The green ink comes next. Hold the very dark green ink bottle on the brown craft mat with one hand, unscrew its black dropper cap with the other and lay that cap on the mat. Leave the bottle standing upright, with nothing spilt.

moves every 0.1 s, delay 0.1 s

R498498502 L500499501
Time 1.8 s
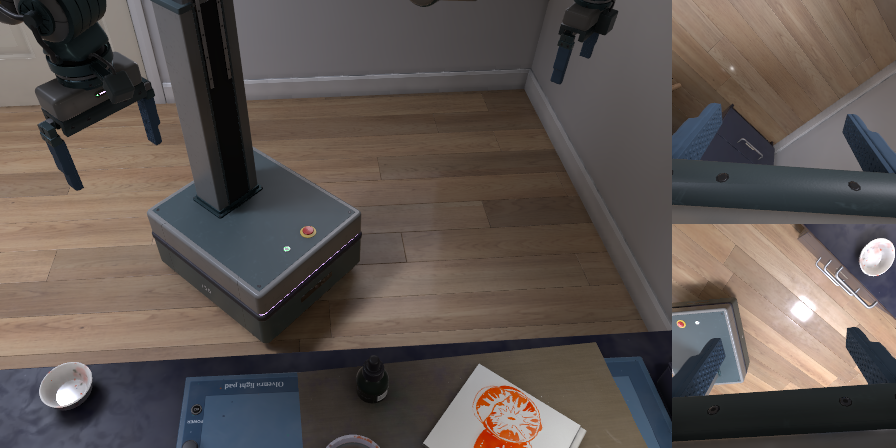C546 R429624403500600500434500425110e346560440 L612650502500600500566500575110e549629558

R498502502
R499508502500501499497e498517502
R500521502500503497500e499527500
R502536500500505495493e497537504
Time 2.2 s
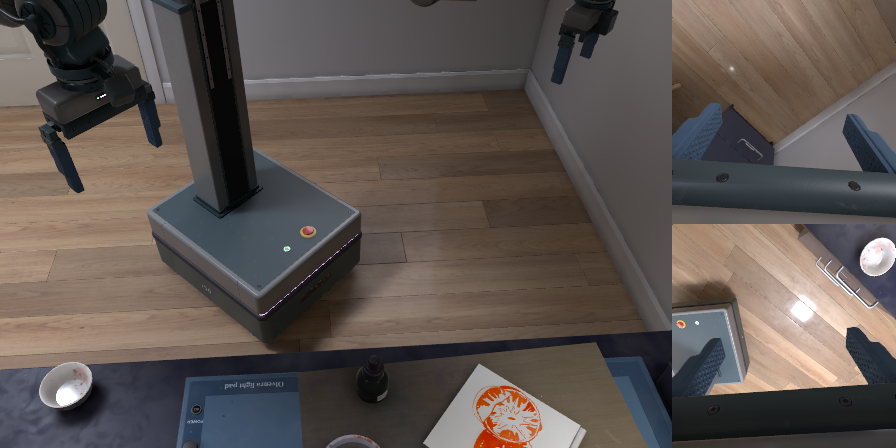C546 R429626403500600500434500425110e346560440 L612651502500600500566500575110e549629558

R503547491497508493500 L499498501
R508551480493511490497
R515546466487514488500
R522539454482516487497
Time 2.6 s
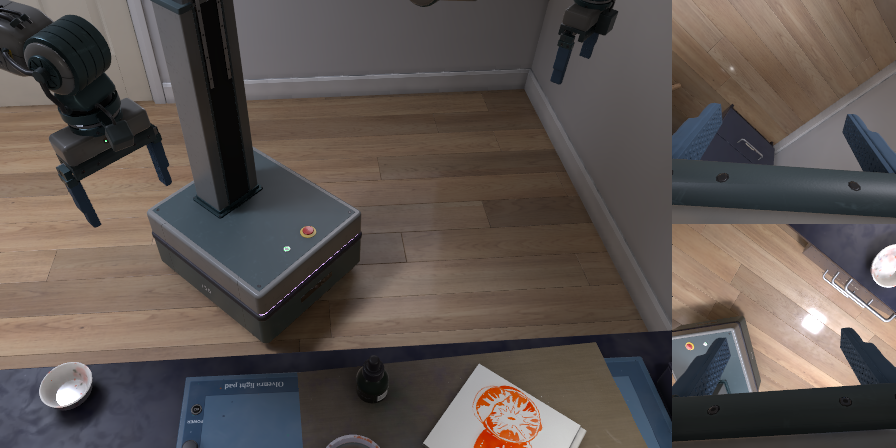C546 R431641399509600496427504432100e345575442 L612650502500600500566500575110e549629558

R533531452479516487500
R546524458478515488497
R558518470479513490500
R565513481481511492500
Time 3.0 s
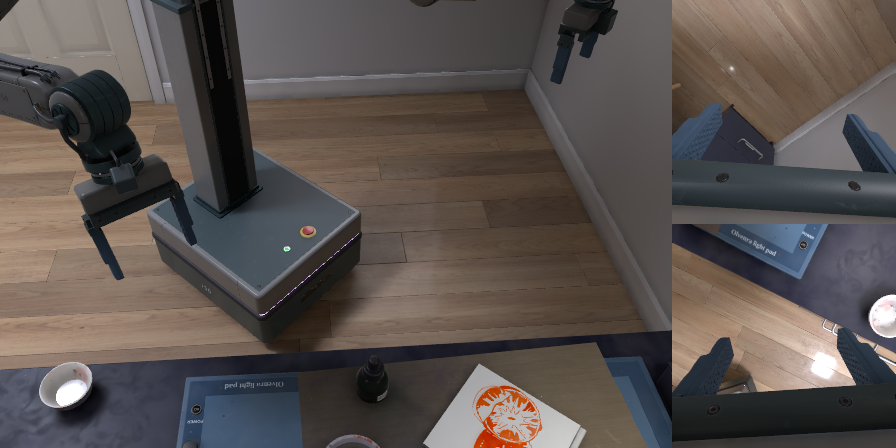C546 R444653383521593469416501446094e357615449 L611650502500600500566500575110e549629558

R568510488482510493500
R569510491483510493496
R568511493483510493500
R567513493483509493497
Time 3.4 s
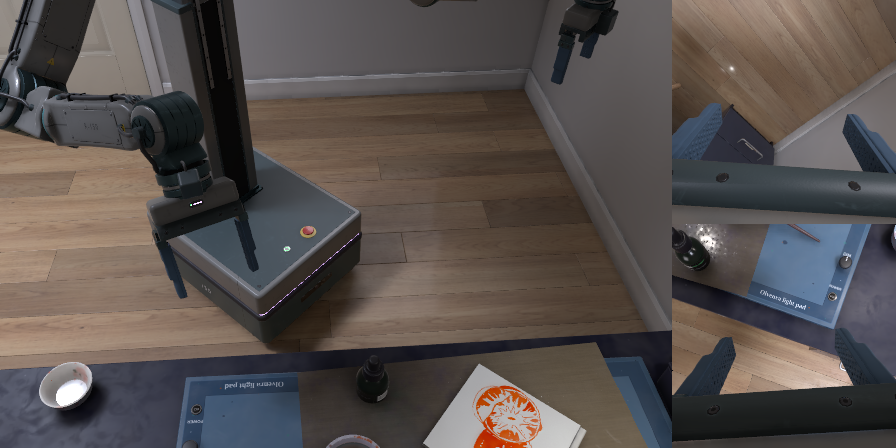C546 R463657379523585452411499455090e377636454 L612650502500600500566500575110e549629558

R566516493483509494500
R565518493483509494500
R564520493484509494500
R563521494484509494496
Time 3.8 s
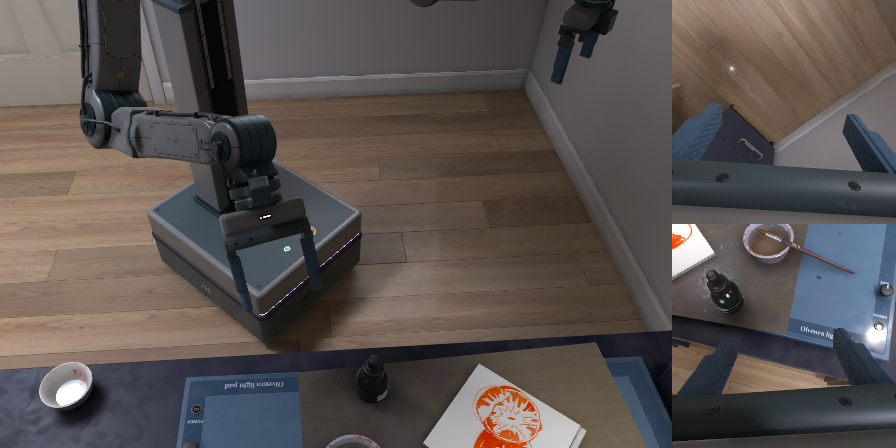C546 R484664376522573436406498465087e404651466 L612650502500600500566500575110e549629558

R561521494485508494500
R557520495485507494500
R548516497488506495500
R535511498491504496500
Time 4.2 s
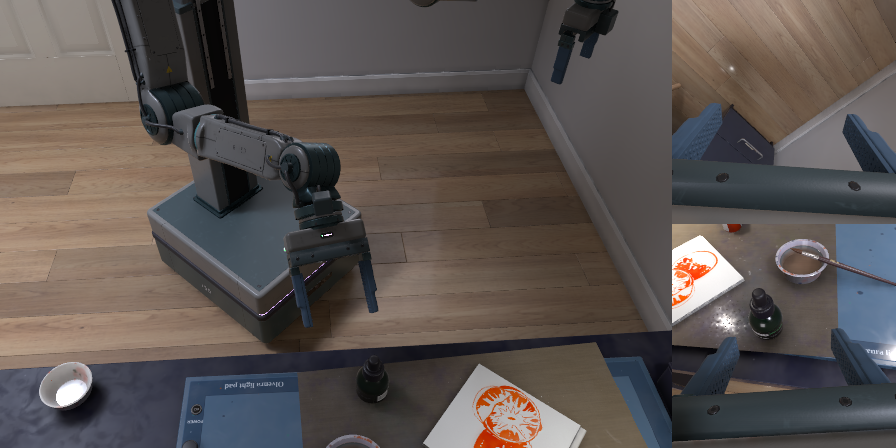C546 R504672373520560423403499474083e426656477 L612650502500600500566500575110e549629558

R522505499494503498500
hold
R503499500
hold
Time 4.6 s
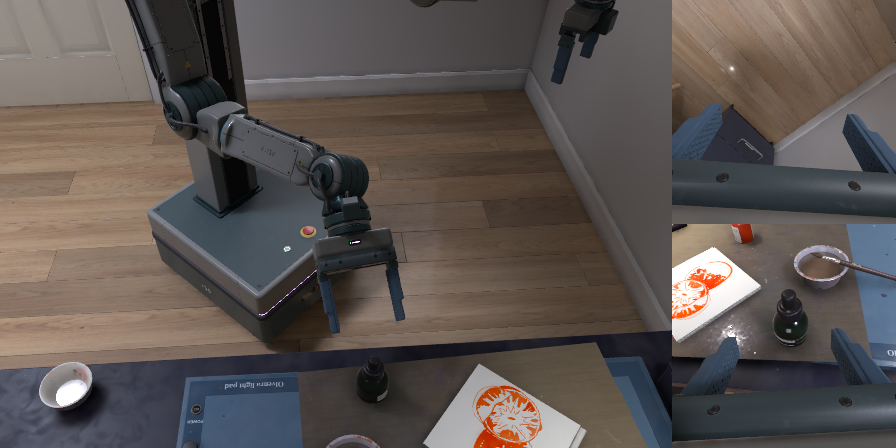C546 R511675373519554418403500478083e436655480 L612650502500600500566500575110e549629558

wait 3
R499497501
hold
hold
R499498501
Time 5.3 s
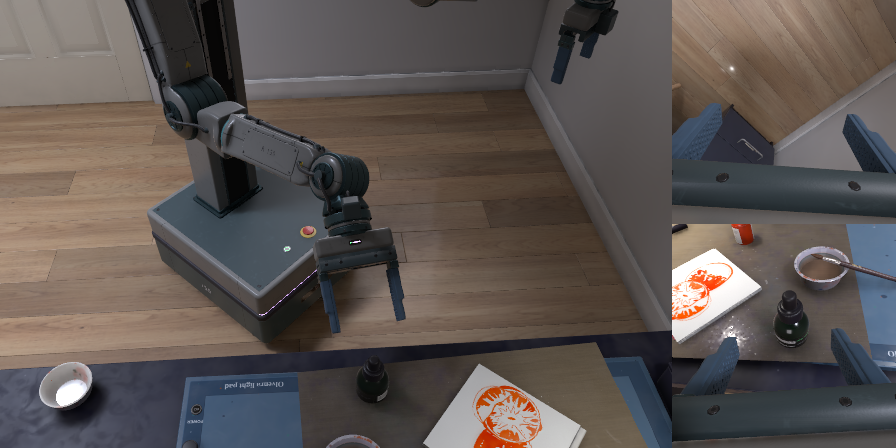C546 R511674373519554418403500478083e436655480 L612650502500600500566500575110e549629558

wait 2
R498502499
R497508497500500500497
R497517492
R497524486
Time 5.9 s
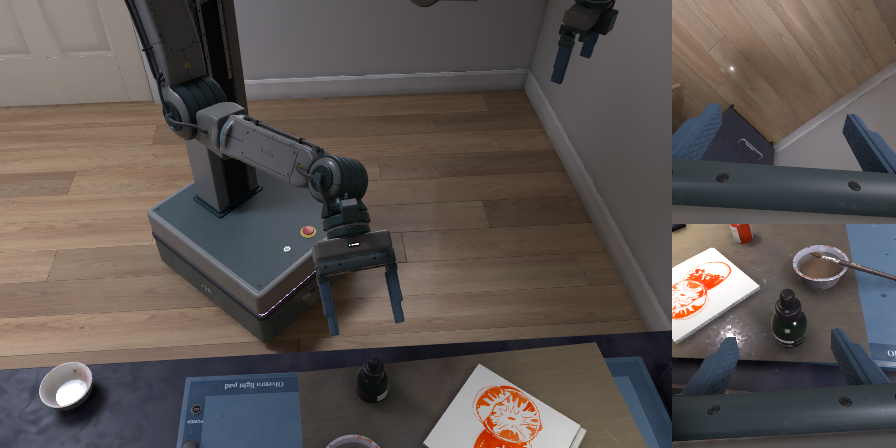C546 R511676372519554418403500478083e436655480 L612650502500600500566500575110e549629558

R499525480
R502522476500499500489
R504519474
R505517475500500499497
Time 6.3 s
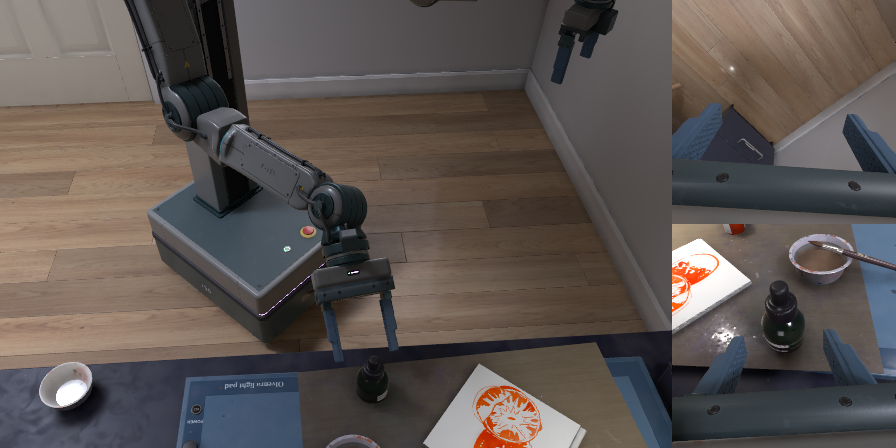C546 R511685364519554418403500477069e438652474 L612650502500600500566500575110e549629558

R505514479
R504509485
R502505491
R500502495
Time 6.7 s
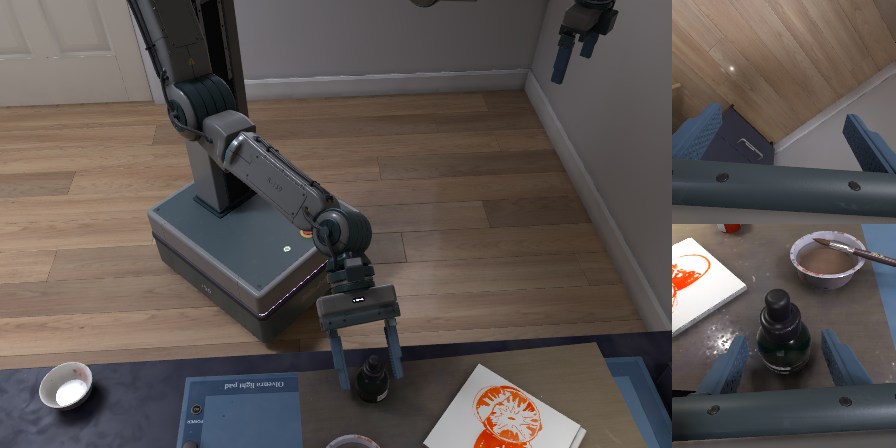C546 R513690358519554418403500478066e442648470 L612651502500600500566500575110e549629558

hold
hold
hold
R500499501500500500460
R500498501500500500460
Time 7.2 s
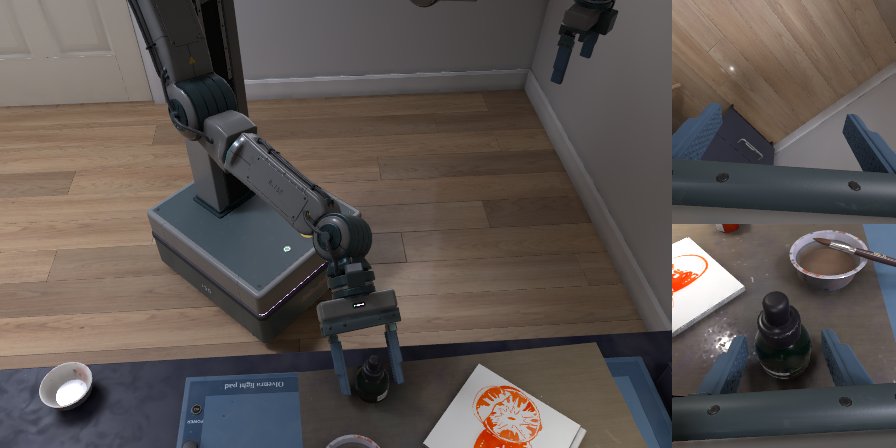C546 R513690357519554418403500478066e442647469 L612650502500600500566500575110e549629558

R500498501500500500460
R499498501500500500460
R499498501500500500460
R499498501500500500490
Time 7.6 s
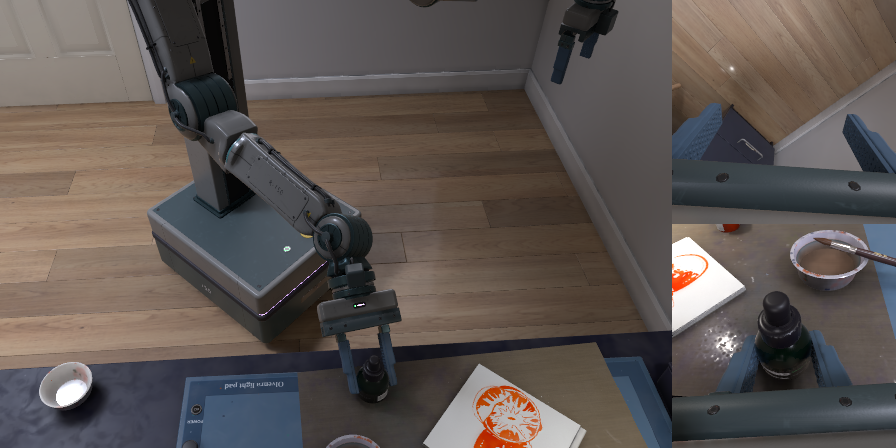C546 R513690357519554418403500478044e442647469 L612650502500600500566500575110e549629558

R499497501500500500490
R500492501500500500490
R500486501
R500481501
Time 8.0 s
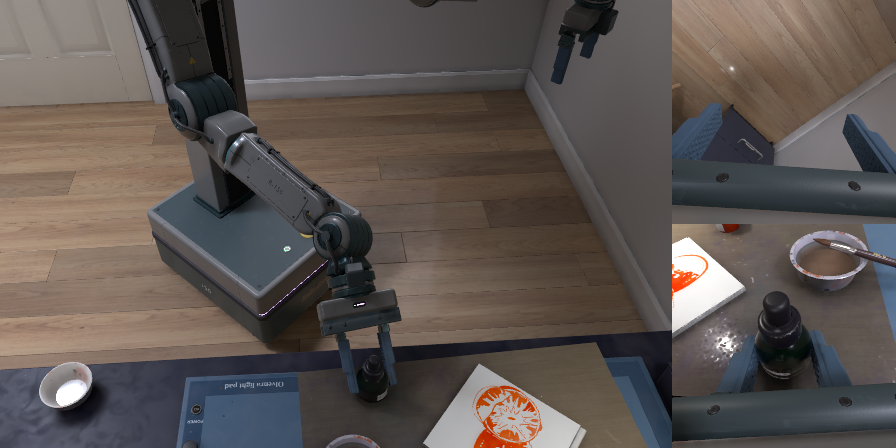C546 R513688357519555418403500478044e442647469 L612650502500600500566500575110e549629558

R499480501
R499485501
hold
hold
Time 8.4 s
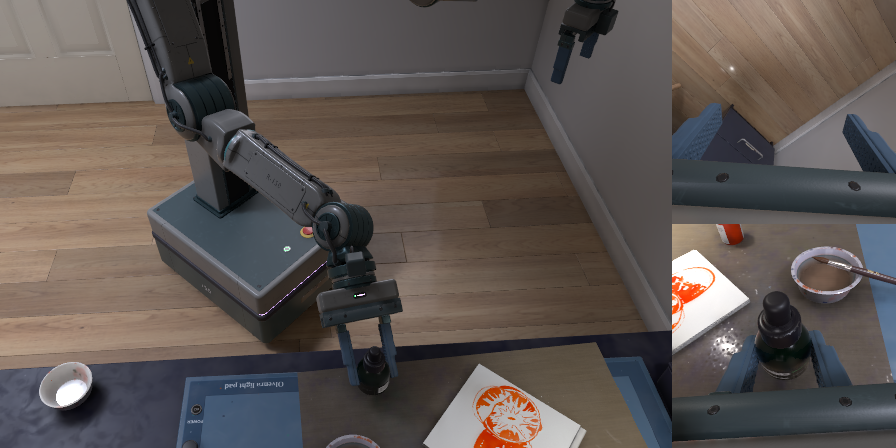C546 R513684357519555418403500478044e441647469 L612650502500600500566500575110e549629558

hold
R507495508500495500500 L499498499500504500500
R514493516500489500500 L499496495499510500494
R522491525500484500500 L498493488499520500500
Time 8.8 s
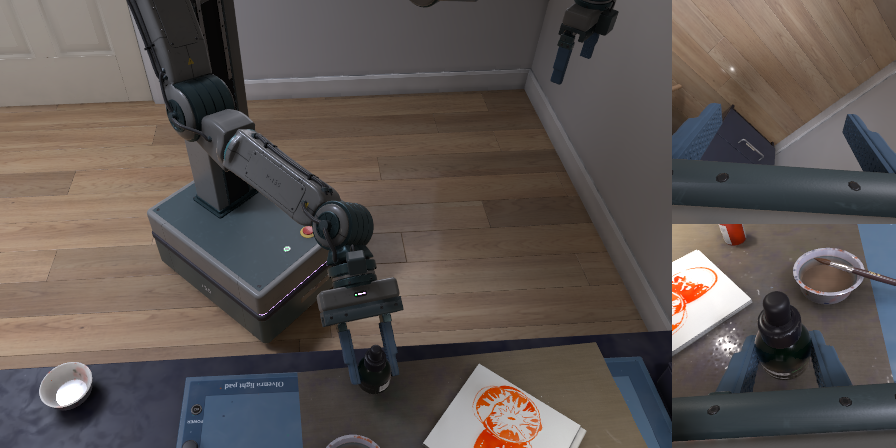C546 R514684358521555419403500475044e441647469 L612650502500600500568500574110e549629558

R527490530499480500500 L497490483499530500488
R534489537499476500500 L496488478499538500500
R540488543500472500500 L495487475499542500489
R544487548500469500500 L494487473499544500500
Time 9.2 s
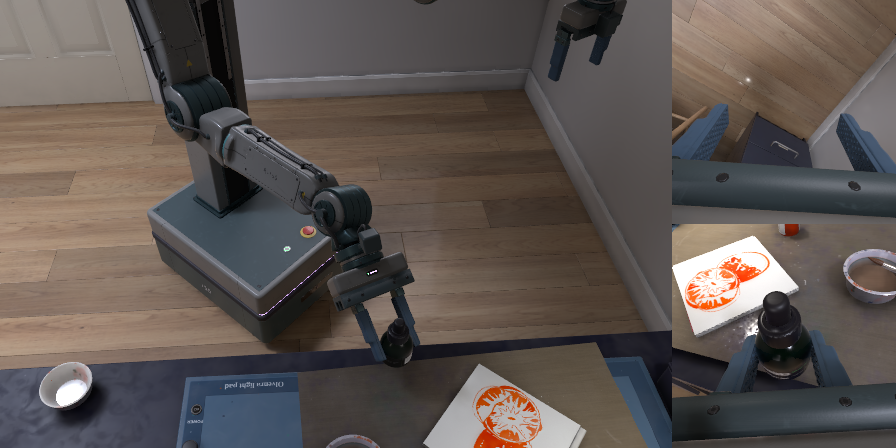C546 R523681368539555426411500454044e439651473 L611648496499600499588501547093e549626554

R545485551500467499500 L493488473499545500495
R545485552500466499500 L493488474499546500500
R545485553500466499500 L492488474499546500494
R545485553500466500500 L491489474499546500500
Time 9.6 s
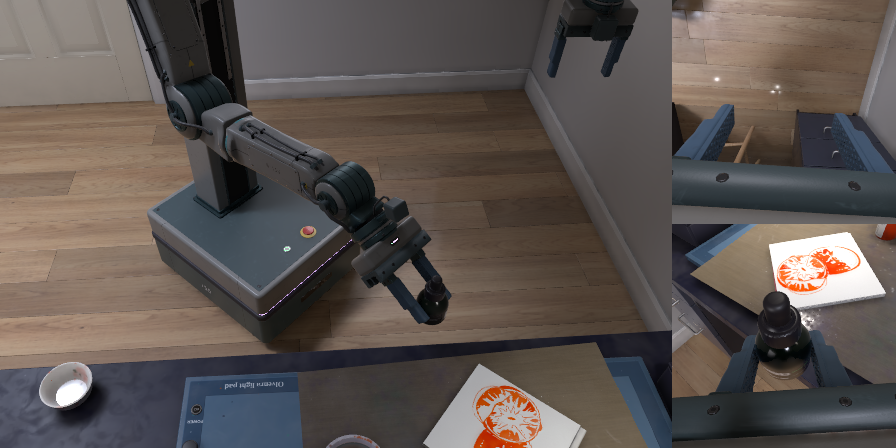C546 R538677384563555445434500425044e438653478 L609644487499600499600501497082e548620548

R545485554500466500500 L490490474499545499495
R544485555500466500500 L490491475499545499500
R543485555500466499500 L490492476498545499495
R543485555500466499500 L489493476499545500500
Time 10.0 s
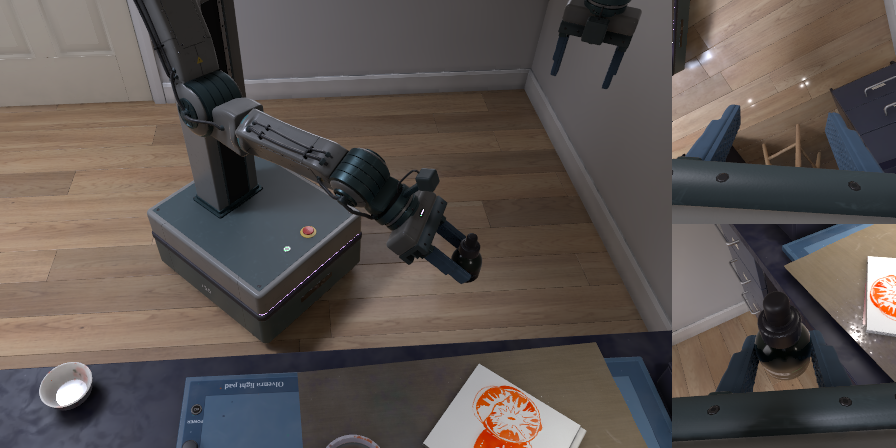C546 R553673401579555472467500406044e443652479 L606641478498600499585501447072e547614542

R542485555500466500500 L488494476499545499494
R541485556500466500500 L487495476499546499500
R540485556500466500500 L486496477499546499495
R539485555500466500500 L486497478499546499500
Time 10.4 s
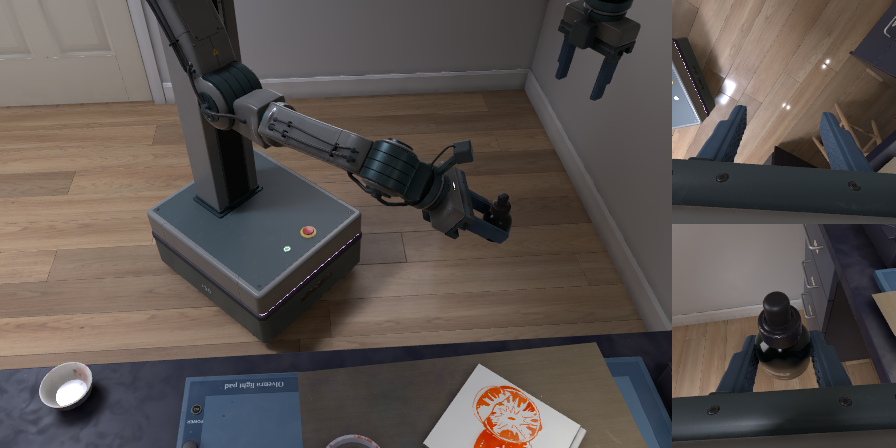C546 R567669419584555503504499400044e452648478 L602640469498600499547500412061e546608537

R539485555500466500500 L486498478499545499495
R538485555501467500500 L485498478499545499500
R536485553500467500500 L485499479500545499495
R531486548500471500500 L484500480500545499500
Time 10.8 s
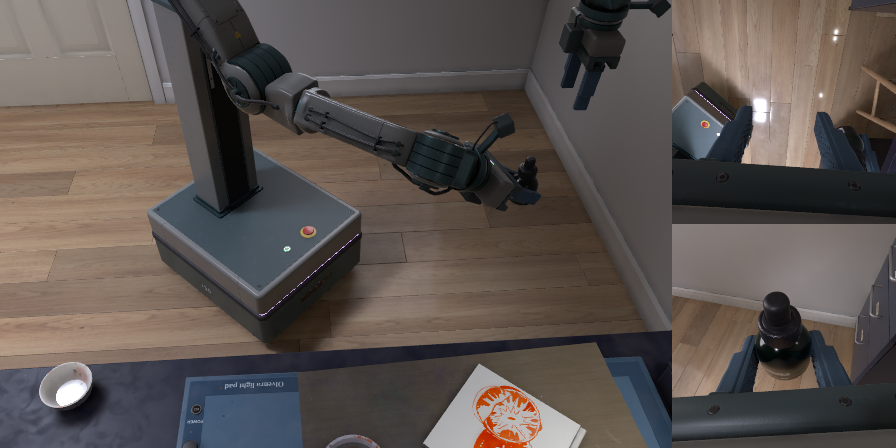C546 R582664439575554538545500411044e470634476 L597640461498600499491499400051e543602532

R526487541500475501500 L484500481500545498495
R521489534500479501500 L484501482500544499500
R517490528500483500500 L484500483500541499500
R510493519500488500500 L487500487500532499500
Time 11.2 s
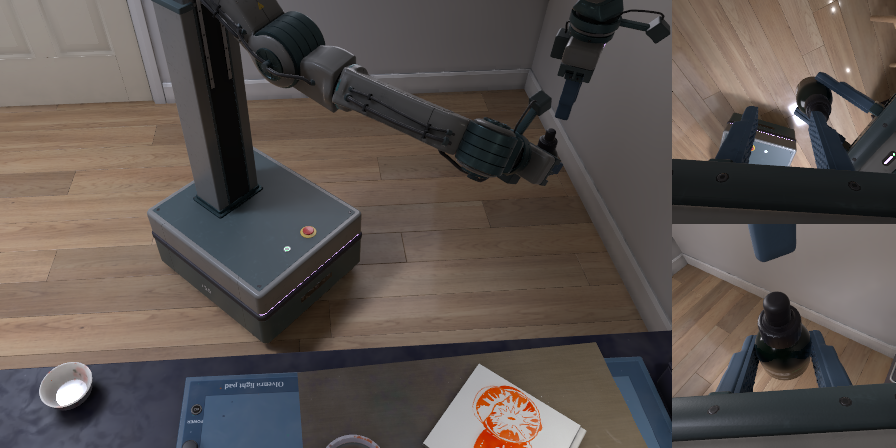C546 R590662450563555555566500425044e480622473 L593641455499600500448500414046e541598529

L491500492500522499500
L494499496499512499500
hold
L498499501500502500500
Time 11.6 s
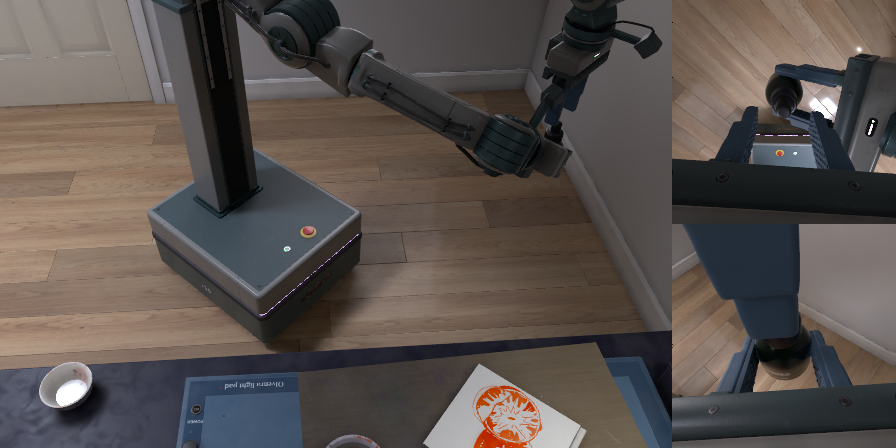C546 R592661453559555560571500430044e486611471 L590641451500600500429500430046e540595527

hold
hold
L499498503
hold
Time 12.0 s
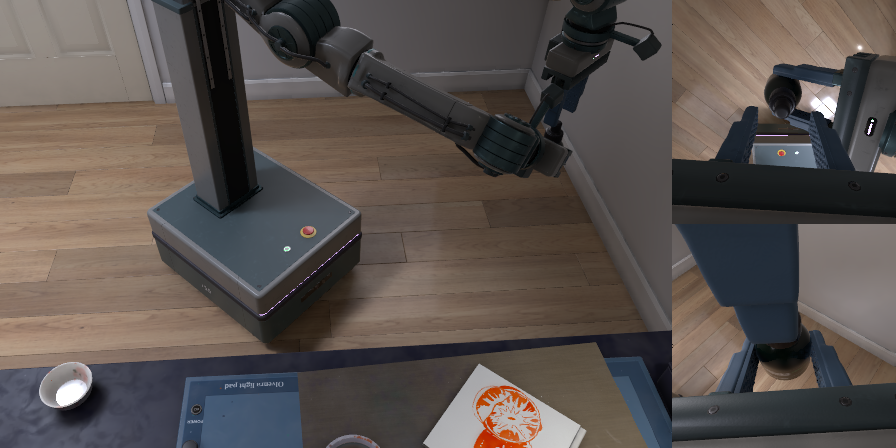C546 R592661453559555560571500430044e486611471 L590641451500600500428500431046e540594527

hold
hold
hold
hold
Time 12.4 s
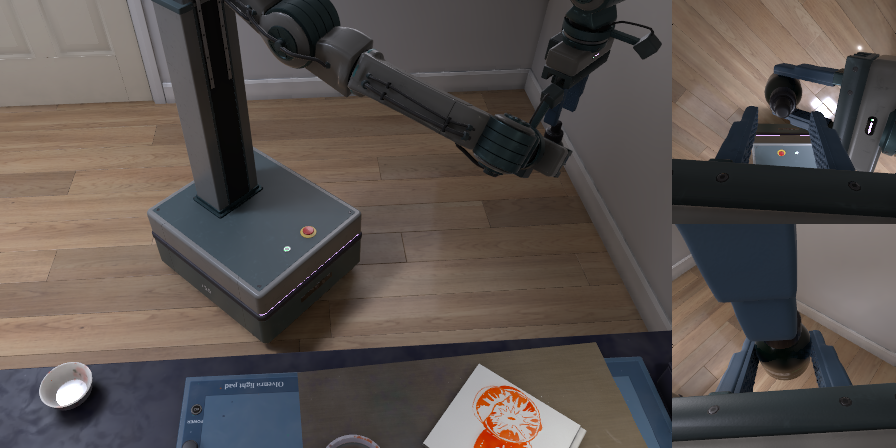C546 R592661453559555560571500430044e486611471 L590641451500600500428500431046e540595527

R496497503 L498498503
R496497504 L497497504
R496497504
hold
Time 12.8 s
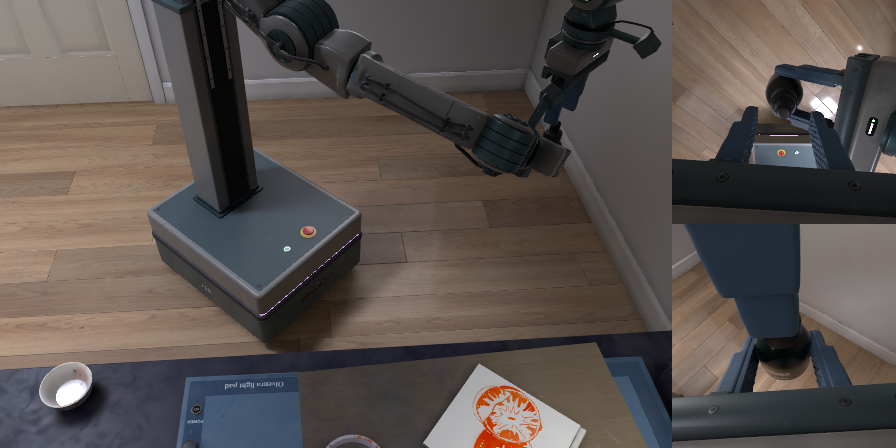C546 R591661453559555560571500430044e485614472 L590641452500600500428500431046e539596527

hold
hold
L499503502499500500496
L499509502499500500493
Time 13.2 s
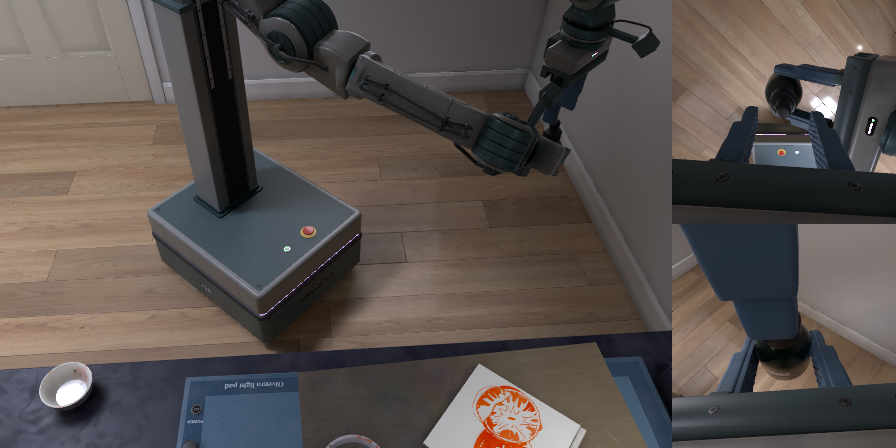C546 R591661453559555560571500430044e485614472 L590641452500600500428500431046e539596527

L499519502
L498524502
L498525502
L498520502
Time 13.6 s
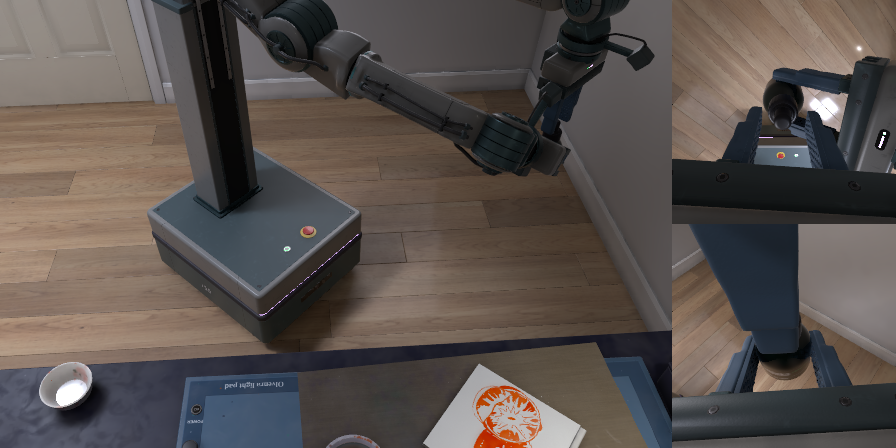C546 R591661453559555560571500430044e485614472 L590647452500600500428500431039e539598528

L499513502
L499506502
hold
L498499502500500500461
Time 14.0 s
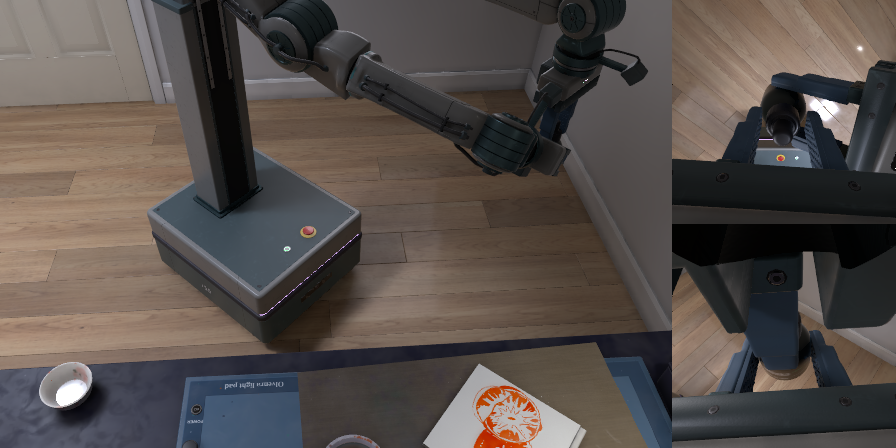C546 R591661453559555560571500430044e485614472 L590652452500600500428500431039e539599528

hold
hold
hold
hold
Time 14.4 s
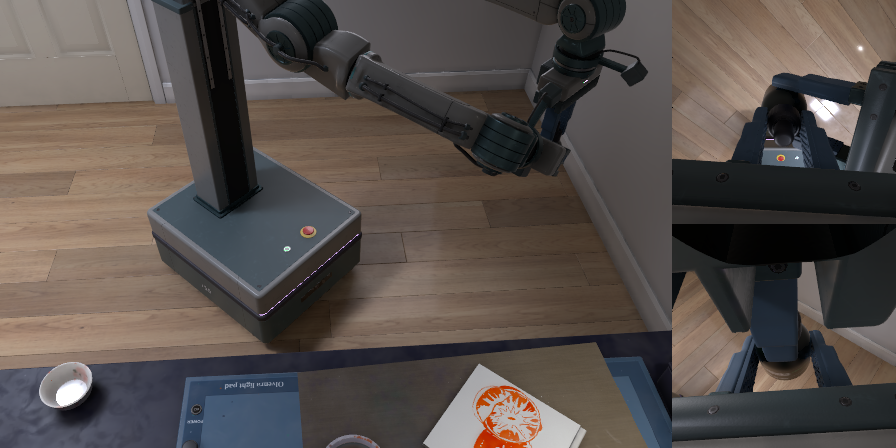C546 R591661453559555560571500430044e485614472 L590652452500600500428500431028e539599528

hold
L498498502500498500500
R498498502500501500500 L498498502500490500500
R499498502500502500500 L498498502499479500500
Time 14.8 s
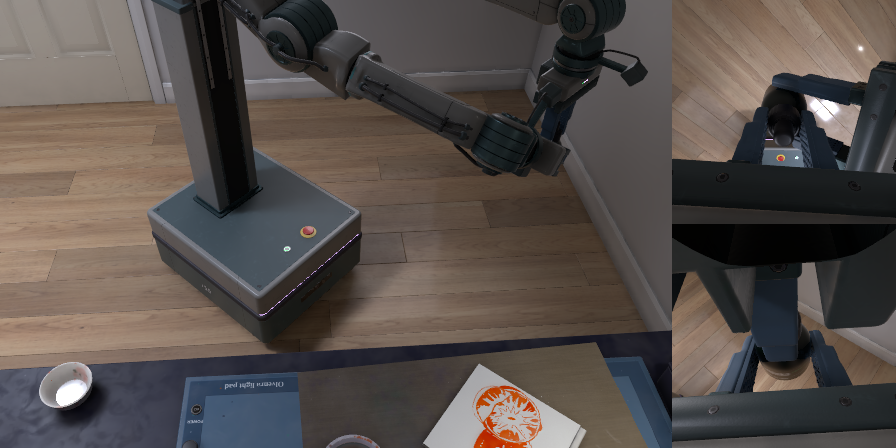C546 R591661453558554560572500430044e485613471 L590652452500600500429500429028e539599528

R499498502499505500500 L499498502499463500500
R500498502499507500500 L499498502499449500500
R500498502500508500500 L499498502500437500500
R500498502500508500500 L499498501500430500500
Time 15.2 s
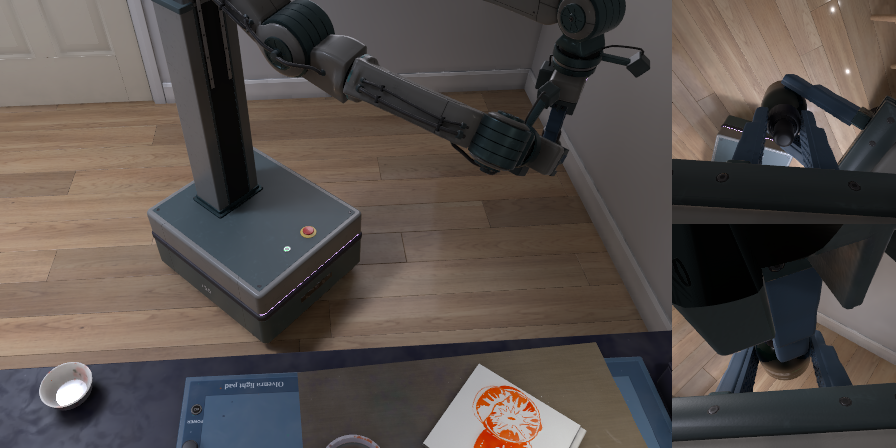C546 R591661453561555557569500427044e484617473 L590652452500600500462499408028e539599528

R499498502500508500500 L499498501500427500500
R499498502500508500500 L499498501499425500500
R499498502500508500500 L499498501499425499500
R499497502500507500500 L499498501500424499500
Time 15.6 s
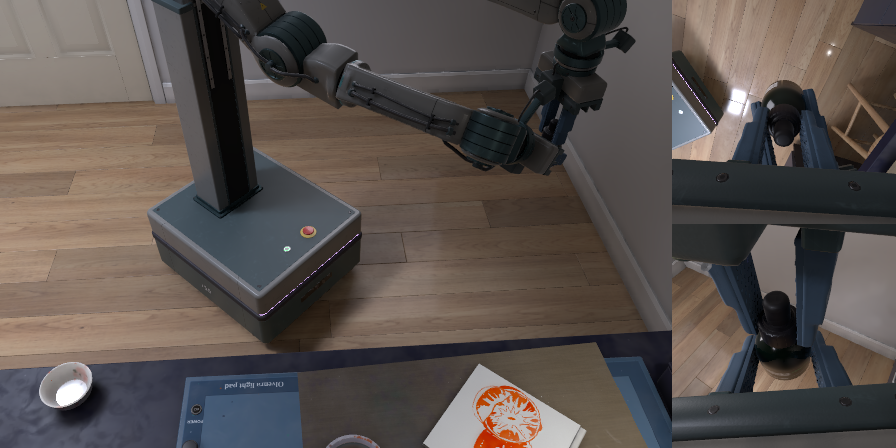C546 R591661453566555552561500421044e481624477 L590652452499600500542500409028e539598528

R499497502500507500500 L499498501500425499500
R499497502499507500500 L499498501499425499500
R499498502499507500500 L499499501499425499500
R499498502499507500500 L499499501499424499500
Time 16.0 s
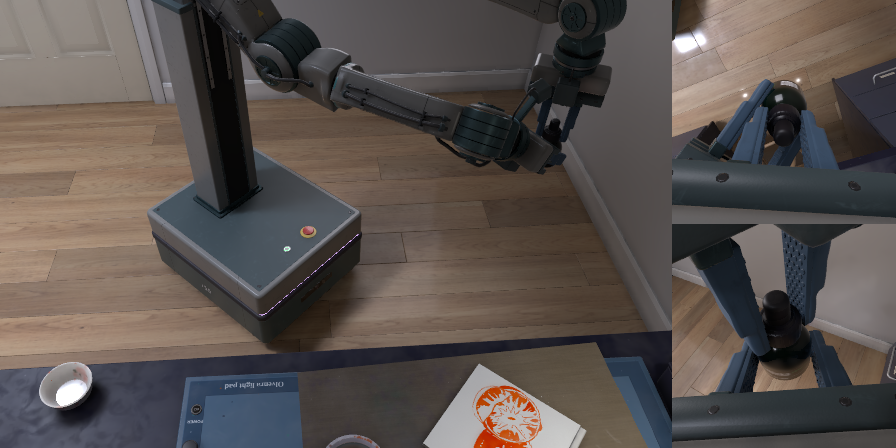C546 R591661453570554546554501416044e479629480 L590652452499600500596501472028e539598528

R499498502499507500500 L500498501500424500500
R499498502499507500500 L500498501500424500500
R499498502499507500500 L500498501500425499500
R499498502499507500500 L500498502500425499500
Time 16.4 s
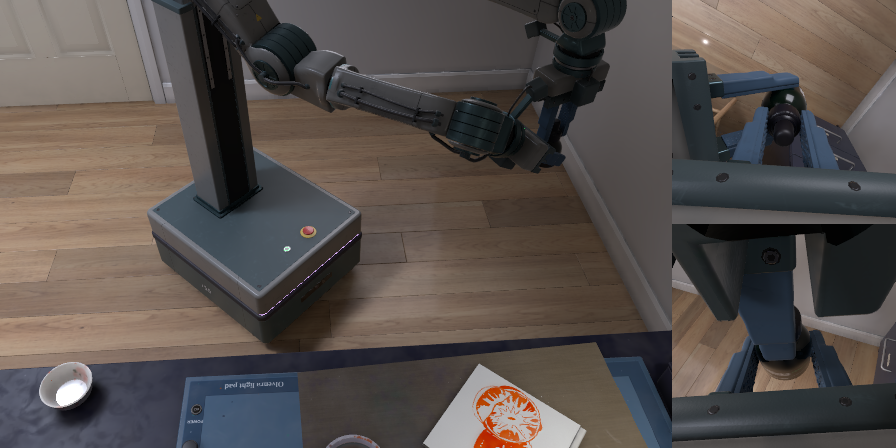C546 R591661452574554539546501411044e476633484 L590652452499600500577501563028e539598528

R499498502499507500500 L500498502500425499500
R499497502499507500500 L500498502500424499500
R499498502499507500500 L500498502500424500500
R499498501499507500500 L500498501499424500500
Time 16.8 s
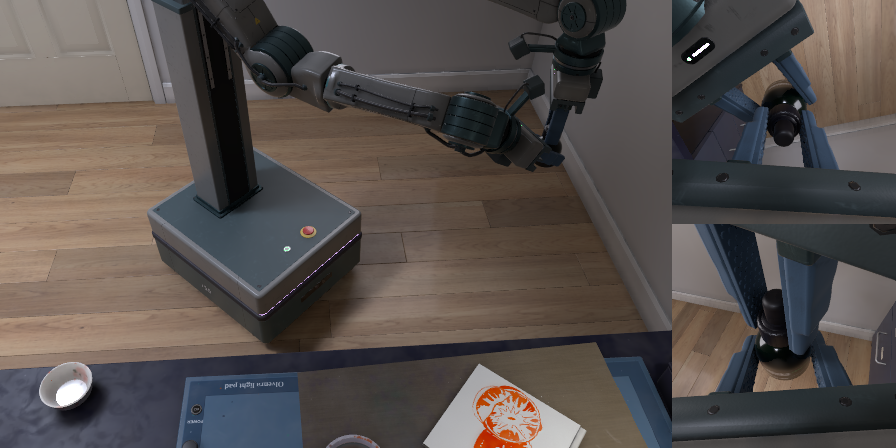C546 R591661453577554533539501408044e475636487 L590652452499600500503500600028e539598528

R499498501499507500500 L500498501499425499500
R499498501499507499500 L499498501500425499500
R499498501499507499500 L499498502500425500500
R499497501499508500500 L499498502500425500500
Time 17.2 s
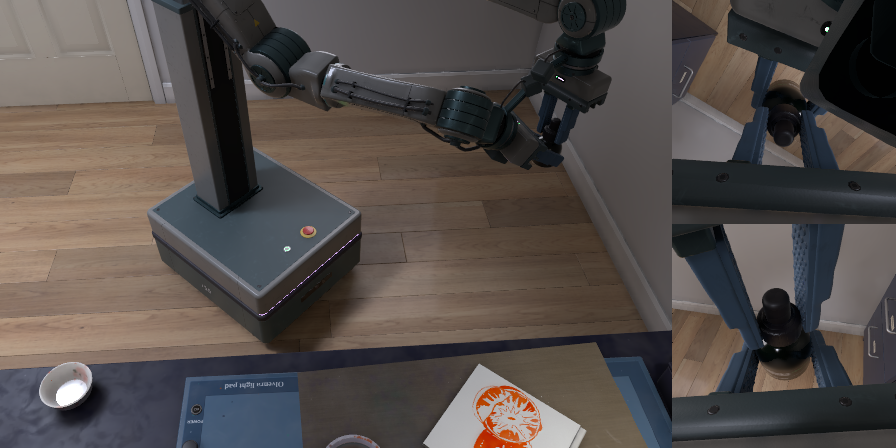C546 R592661452579555527532501405044e474638490 L590651452500600500434500575028e539599528

R499498501499508500500 L499498502499424500500
R499498501499507500500 L499498502499426500500
R499498501499506500500 L499498502499433500500
R499498501500505500500 L499498501500444500500
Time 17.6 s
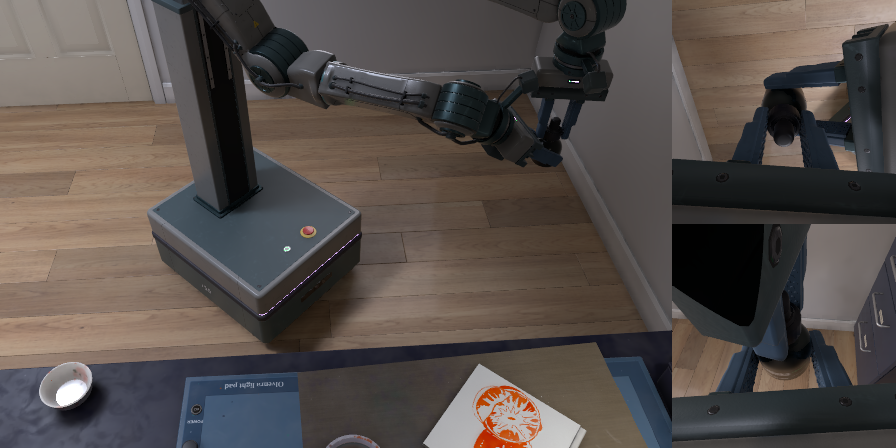C546 R592661452581555520524500403044e473640493 L590651452500600500400500500028e539599528

R499498501500504500500 L499497501500463500500
L499495501
hold
hold
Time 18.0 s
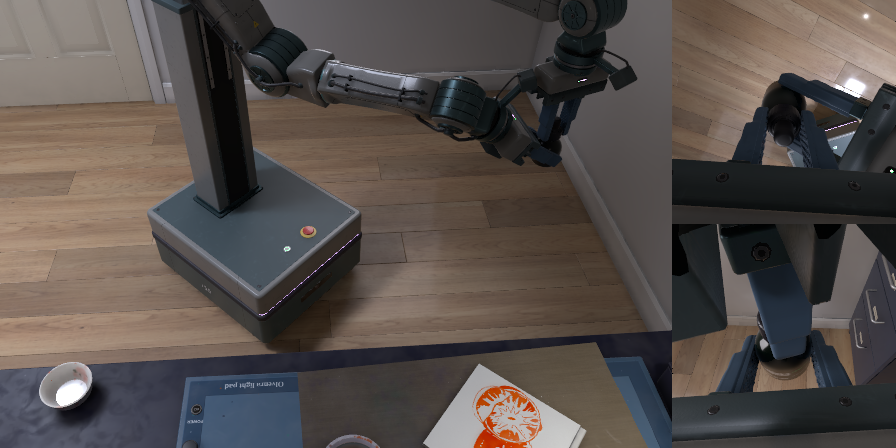C546 R592661452582555516519500402044e473641495 L590651452500600500408500460028e539598528

hold
L499499502
L499500502500500500510
hold
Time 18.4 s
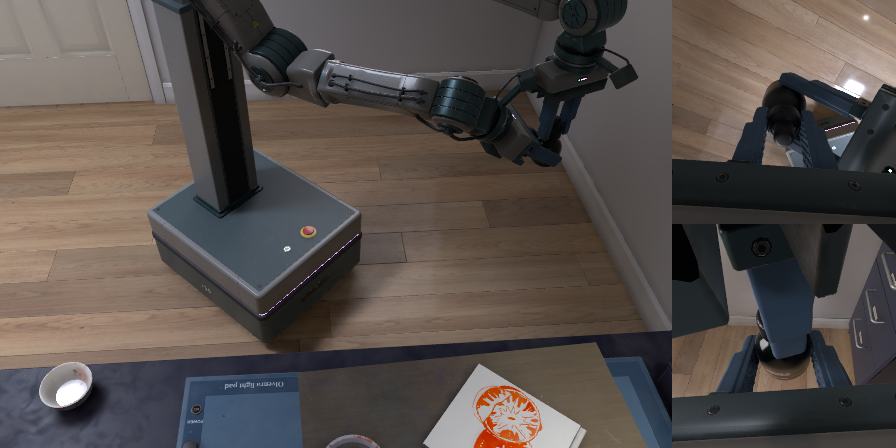C546 R592661452582555516519500402044e473641495 L590651452500600500408500460028e539598528

hold
hold
hold
hold
